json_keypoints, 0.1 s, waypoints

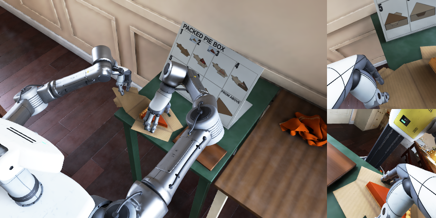R 609 -95 14, -1 1 -100, -97 24 1, 104, tips 9 -9 133, 25 112 135, 6 114 135, -11 113 131. L 681 117 32, -30 -16 -94, -95 9 28, 11, tips 15 -31 134, 16 -70 136, 7 -47 80, -11 -43 71. Camera -55 -399 1060, 55 24 -80, 42 -91 1
{"right": {"points": [610.0, -95.5, 134.4, 668.6, -109.7, 13.6, 548.5, -79.9, 15.2], "thumb": [9.0, -9.0, 132.8], "index": [24.9, 111.6, 135.1], "middle": [6.5, 113.7, 135.1], "ring": [-11.4, 113.0, 131.3]}, "left": {"points": [716.0, 136.6, 145.3, 665.7, 118.9, 36.6, 695.4, 116.0, 27.8], "thumb": [15.4, -31.4, 134.1], "index": [16.2, -70.0, 135.6], "middle": [6.8, -47.4, 80.0], "ring": [-10.7, -43.5, 71.1]}}

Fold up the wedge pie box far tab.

{"right": {"points": [610.2, -97.3, 130.6, 661.8, -108.2, 9.5, 554.6, -82.0, 11.8], "thumb": [9.8, -5.6, 133.4], "index": [24.9, 113.1, 134.6], "middle": [6.5, 111.7, 135.2], "ring": [-11.3, 112.3, 131.2]}, "left": {"points": [763.1, 143.4, 130.2, 697.9, 108.1, 34.6, 725.5, 111.0, 19.9], "thumb": [15.2, -30.2, 133.7], "index": [16.0, -70.6, 135.4], "middle": [6.7, -47.4, 79.8], "ring": [-10.7, -43.5, 70.6]}}
